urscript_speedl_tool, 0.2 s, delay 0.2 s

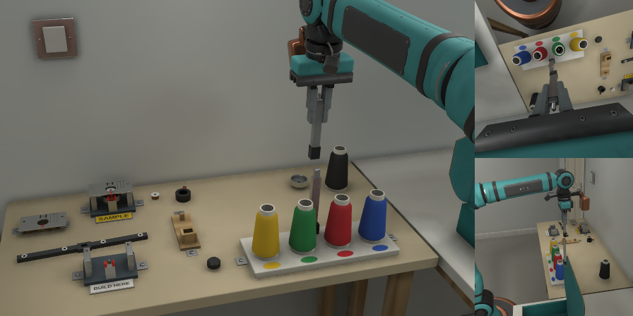R 163 441 1014, 0 100 0, -97 0 -26, 15. Camera 734, 1 47 88, 100 -1 0

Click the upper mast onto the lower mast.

speedl(in_tool([0.000, 0.000, 0.000, 0.00, 0.00, 0.00]), a=5)
rq_move(255)
